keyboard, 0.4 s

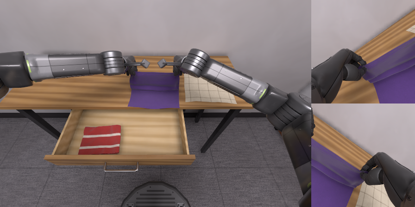R 92 434 512, -8 97 22, -2 -22 97, 0, tips 13 48 122, 17 57 126, 4 55 125, -13 49 121, -27 52 110. L -105 438 515, 7 97 22, -3 22 -98, 0, tips 16 -52 121, 24 -58 126, 3 -52 124, -13 -49 121, -28 -51 110. Base. Head 0 50. Camera 1379, 0 79 61, 100 0 0

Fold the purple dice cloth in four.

R> f12 s36 i10 L> f11 s35 i10 l1
